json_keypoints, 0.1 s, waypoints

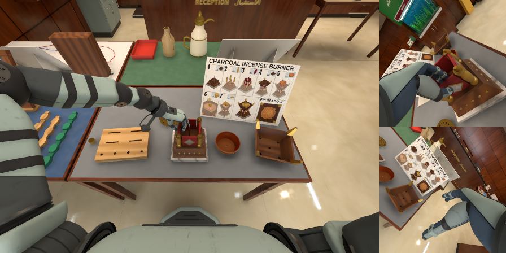R 305 -472 418, 0 0 -100, 100 0 0, 81, tips 13 -11 103, 20 89 104, 5 90 105, -9 34 55. L 467 43 146, -2 -10 -99, -10 99 -10, 14, tips 13 -24 104, 22 -51 105, 4 -52 105, -8 -35 50. Base. Head 0 55. Camera 125 -1 657, 57 0 -82, 0 -100 0
{"right": {"points": [304.8, -472.5, 538.1, 254.3, -472.2, 418.2, 354.9, -472.2, 418.0], "thumb": [12.6, -10.6, 103.2], "index": [19.7, 88.9, 104.3], "middle": [5.4, 89.6, 105.3], "ring": [-8.6, 33.8, 55.4]}, "left": {"points": [469.9, 54.9, 264.9, 465.6, 60.1, 143.9, 469.1, 26.0, 147.2], "thumb": [13.2, -24.3, 104.1], "index": [21.6, -51.1, 105.4], "middle": [4.3, -51.6, 104.9], "ring": [-8.2, -35.4, 49.5]}, "base": [0.0, 0.0, 0.000], "head": [0.002, 0.966]}

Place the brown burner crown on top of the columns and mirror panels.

{"right": {"points": [305.1, -473.2, 537.7, 254.7, -473.0, 417.7, 355.3, -473.0, 417.6], "thumb": [12.5, -10.3, 103.3], "index": [19.8, 89.0, 104.3], "middle": [5.5, 89.6, 105.3], "ring": [-8.6, 33.6, 56.2]}, "left": {"points": [469.5, 55.3, 280.7, 465.2, 61.5, 159.7, 469.1, 26.7, 162.9], "thumb": [13.2, -25.4, 104.2], "index": [21.7, -52.6, 105.3], "middle": [4.2, -52.4, 104.9], "ring": [-8.2, -34.5, 53.9]}, "base": [0.1, -0.7, -0.001], "head": [0.000, 0.965]}
